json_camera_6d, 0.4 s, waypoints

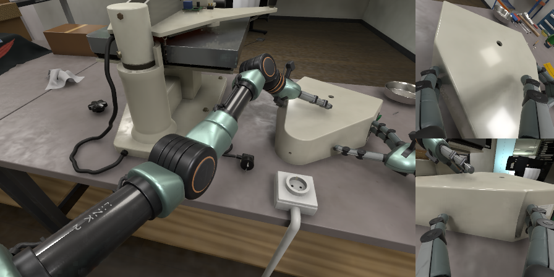R 433 -1 594, -46 -44 77, 87 -41 28, 126, tips 0 -75 145, 12 80 144, -12 80 144. L 306 -112 660, 77 25 59, 55 21 -81, 126, tips 0 75 146, 12 -83 142, -12 -84 142. Camera 444, 0 -75 -66
{"right": {"position": [0.433, -0.001, 0.594], "rotation": [-0.191, -0.795, -0.576, 0.866, -0.412, 0.282], "gripper": 0.126, "thumb": [0.000, -0.075, 0.145], "index": [0.012, 0.080, 0.144], "middle": [-0.012, 0.080, 0.144]}, "left": {"position": [0.306, -0.112, 0.660], "rotation": [0.329, -0.944, -0.022, 0.549, 0.210, -0.809], "gripper": 0.126, "thumb": [0.000, 0.075, 0.146], "index": [0.012, -0.083, 0.142], "middle": [-0.012, -0.084, 0.142]}}

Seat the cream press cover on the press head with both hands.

{"right": {"position": [0.425, -0.013, 0.587], "rotation": [-0.197, -0.790, -0.581, 0.844, -0.438, 0.311], "gripper": 0.120, "thumb": [0.000, -0.075, 0.146], "index": [0.012, 0.055, 0.152], "middle": [-0.012, 0.055, 0.152]}, "left": {"position": [0.315, -0.116, 0.646], "rotation": [0.326, -0.945, -0.017, 0.519, 0.194, -0.832], "gripper": 0.124, "thumb": [0.000, 0.075, 0.146], "index": [0.012, -0.053, 0.152], "middle": [-0.012, -0.050, 0.152]}}
